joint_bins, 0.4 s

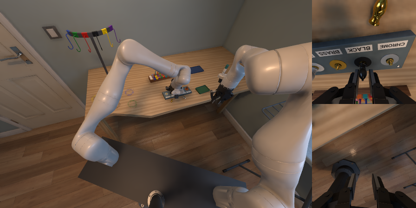R joints 39 37 48 86 -29 70 22, 550 -233 156, 0 1 -100, 14 -99 -1, 30. L joints 14 57 -41 78 73 63 76, 664 77 52, 44 21 -87, -43 90 0, 18. Camera 14 21 717, 57 17 -81, 29 -96 0

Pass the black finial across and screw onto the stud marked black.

128 128 128 128 128 128 128 89 136 129 129 124 124 139 112 53
